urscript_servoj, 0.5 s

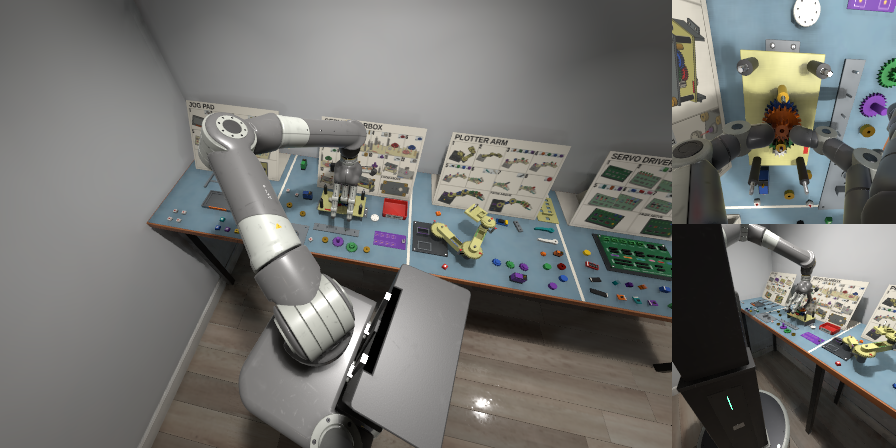R joints 27 69 -67 100 47 80 115, 225 -525 94, -1 5 -100, -25 97 5, 15, tips 0 -22 158, 30 115 164, 0 16 160, -30 115 165. Torso joints 867. Base. Head -64 56. Camera -29 92 874, 25 -50 -83, -90 -44 0
servoj([0.4785, 1.2130, -1.1724, 1.7396, 0.8243, 1.3915, 2.0014])
rq_move(230)
set_thumb([0.000, -0.022, 0.158])
set_index([0.030, 0.115, 0.164])
set_middle([0.000, 0.016, 0.160])
set_ring([-0.030, 0.115, 0.165])
set_torso([0.867])
set_base([0.000, 0.000, 0.0000])
set_head([-1.1175, 0.9757])

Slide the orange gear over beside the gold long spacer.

servoj([0.4913, 1.1801, -1.1907, 1.7441, 0.7816, 1.4104, 1.9849])
rq_move(255)
set_thumb([0.000, -0.019, 0.156])
set_index([0.030, 0.100, 0.174])
set_middle([0.000, 0.009, 0.157])
set_ring([-0.030, 0.100, 0.175])
set_base([0.000, 0.000, -0.0001])
